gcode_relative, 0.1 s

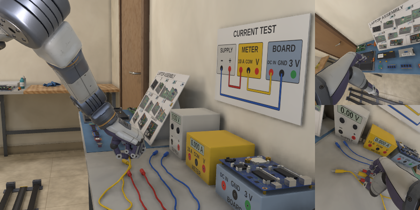R 407 -427 843, 13 15 -98, 78 -63 1, 0, tips 17 38 106, 20 53 108, 6 45 63, -10 41 57, -22 41 51. L 544 136 1127, 0 0 -100, -100 0 0, 96, tips 15 12 123, 21 -106 124, 4 -106 125, -13 -107 122, -28 -104 102. Base. Camera -143 -1071 1138, 71 69 -16, 70 -71 1

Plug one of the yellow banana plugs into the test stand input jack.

T1 G91 G1 X-2.5 Y-10.5 Z1.5 A0.4 B0.1 C-4.0 S0.2
T1 M100 (index) -0.3 -1.1 -0.7
T1 M100 (ring) 0.1 2.5 -1.4
